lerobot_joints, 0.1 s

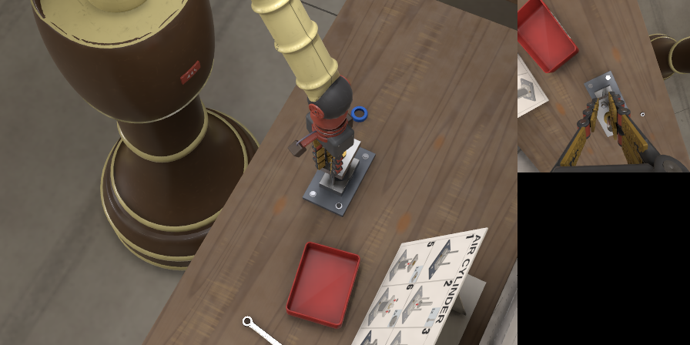R joints -1 27 36 87 0 30 -78, 600 12 139, 0 0 -100, -98 18 0, 19. Torso joints 412. Camera 1104 -602 1767, -34 28 -90, 75 66 -8
{"j1.pos": -1.1, "j2.pos": 27.1, "j3.pos": 36.1, "j4.pos": 86.7, "j5.pos": 0.0, "j6.pos": 29.9, "j7.pos": -78.4, "grip.pos": 15, "t1.pos": 412.0}

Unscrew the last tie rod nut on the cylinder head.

{"j1.pos": -1.1, "j2.pos": 27.1, "j3.pos": 36.1, "j4.pos": 86.7, "j5.pos": 0.0, "j6.pos": 29.9, "j7.pos": -78.4, "grip.pos": 6, "t1.pos": 412.0}
